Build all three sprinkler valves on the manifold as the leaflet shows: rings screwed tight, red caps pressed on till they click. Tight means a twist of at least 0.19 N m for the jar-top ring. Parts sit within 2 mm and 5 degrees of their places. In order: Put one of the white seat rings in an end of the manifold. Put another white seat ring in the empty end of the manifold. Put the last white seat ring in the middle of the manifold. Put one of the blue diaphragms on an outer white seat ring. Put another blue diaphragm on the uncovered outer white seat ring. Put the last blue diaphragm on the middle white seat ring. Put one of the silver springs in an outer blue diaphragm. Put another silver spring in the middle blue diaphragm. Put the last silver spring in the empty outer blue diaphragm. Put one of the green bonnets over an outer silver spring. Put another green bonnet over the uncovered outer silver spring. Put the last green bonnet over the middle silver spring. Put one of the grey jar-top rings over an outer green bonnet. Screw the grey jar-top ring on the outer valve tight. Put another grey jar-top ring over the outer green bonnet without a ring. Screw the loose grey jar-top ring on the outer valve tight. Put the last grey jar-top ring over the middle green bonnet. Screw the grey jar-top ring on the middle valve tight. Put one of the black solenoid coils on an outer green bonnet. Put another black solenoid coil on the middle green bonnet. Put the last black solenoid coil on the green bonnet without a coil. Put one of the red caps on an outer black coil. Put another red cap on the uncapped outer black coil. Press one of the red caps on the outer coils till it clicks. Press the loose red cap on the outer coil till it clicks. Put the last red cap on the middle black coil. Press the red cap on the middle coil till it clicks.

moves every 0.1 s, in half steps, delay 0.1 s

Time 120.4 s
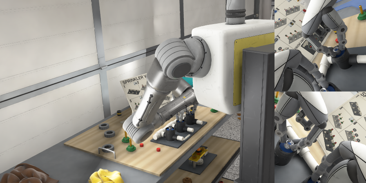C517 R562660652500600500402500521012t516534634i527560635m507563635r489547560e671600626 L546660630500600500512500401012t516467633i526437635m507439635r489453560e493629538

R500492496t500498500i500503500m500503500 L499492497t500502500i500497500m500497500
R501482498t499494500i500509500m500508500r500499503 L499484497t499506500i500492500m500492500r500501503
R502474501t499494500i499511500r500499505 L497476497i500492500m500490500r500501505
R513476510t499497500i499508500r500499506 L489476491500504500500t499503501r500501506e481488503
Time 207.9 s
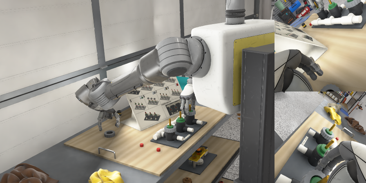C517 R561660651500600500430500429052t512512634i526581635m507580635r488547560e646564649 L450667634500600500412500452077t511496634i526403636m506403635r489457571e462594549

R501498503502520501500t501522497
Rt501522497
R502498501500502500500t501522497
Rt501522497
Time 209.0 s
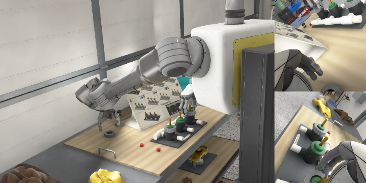C517 R561660652499600500422499438056t512510634i526583635m507582635r488547560e650563648 L450668634500600500412500452077t511496634i526403636m506403635r489457571e462594549

R501498498501458498500t499497500i499503500m500503500
R503498499501430498500t500498500e436526508
R503500497500410500500t500499500m500502500
R501498498500402500500t500501500e404520507
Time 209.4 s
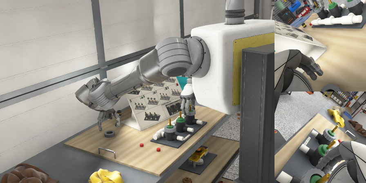C517 R562660652499600500445500417061t512508634i526586636m507585635r488547560e644566649 L450668634500600500412500452077t511496634i526403636m506403635r489457571e462594549

R501498498501402498500t500502500
R501496498502402496500m500499499
R503498497502402496500i501498500e412504497
R503496499503402499500i501498500m500498499
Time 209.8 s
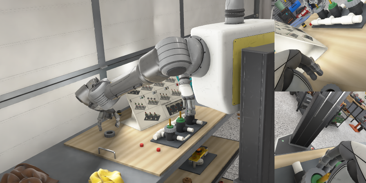C517 R562660652499600500511500401061t512509634i526588636m507586635r488547560e627569650 L450668634500600500412500452077t511496634i526403636m506403635r489457571e462594549

R503498499503402499500
R503498499503404497500m501497500e437494495
R502498501503412497500
R502496501503426497500
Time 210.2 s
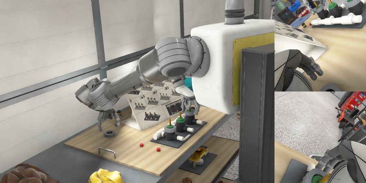C517 R562660652499600499572501431060t512510634i527586636m507586635r488547560e615568649 L450668634500600500412500452077t511496634i526403636m506403635r489457571e462594549

R501498498503446499500m500497500
R501498498503464499500
R503498499500480500500
R502498501500492500500
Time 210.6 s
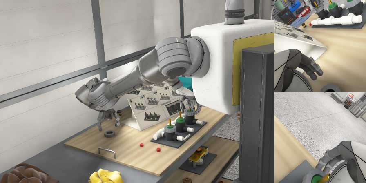C517 R562660652499600500594501467060t512510634i527586636m507586635r488547560e612567649 L450668634500600500412500452077t511496634i526403636m506403635r489457571e462594549

hold
Rm500497499
hold
Rt501505500i499496500m500499500r501497511
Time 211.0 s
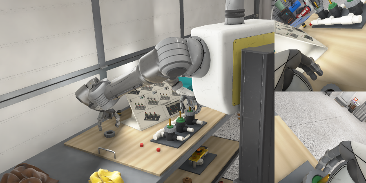C517 R563660652500600500595500470060t512510634i527586636m507585635r488547560e612566649 L450668634500600500412500452077t511496634i526403636m506403635r489457571e462594549

R501498498500502500500t501506500i499495500
R501498498500508500500t501506500i499499500m500500501
R501498498500518500500t500501500i499499500
R501498498500534500500t500508500i499495499m500495499r500500499
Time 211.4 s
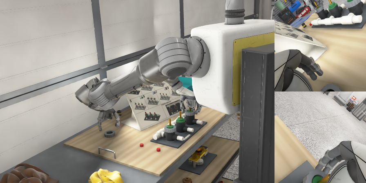C517 R563660652500600500595500468055t513514634i526585636m507586636r489544571e612567649 L450668634500600500412500452077t511496634i526403636m506403635r489457571e462594549

R501500498500552500500t501515499i499491499m500491498r500500497
R501500498500572500500t501520497i499488498m500488497e513508499
R501498498499588502500t501520497r500500497
R501498498499596502500t501520497i498487498m499488497r500500497
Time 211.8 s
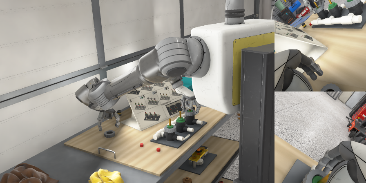C517 R563660652500600500572500431052t513516634i526584635m507585636r489544568e614568649 L450668634500600500412500452077t511496634i526403636m506403635r489457571e462594549

R503500499499600502500t501520497i498487498r500500497e550506504
R500500500499600502500t501520497r500500497
R500498500499600502500t501520497r500501497
R500498500499600502500t501520497r500501497e579496499
